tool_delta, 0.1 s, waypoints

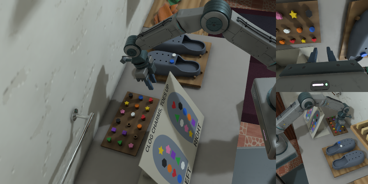R -34 1172 1002, 28 96 -10, 33 0 94, 32. Base. Camera 1272, -6 77 63, 100 8 0

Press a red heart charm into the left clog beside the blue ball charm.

R507448511499500496500 B500500500
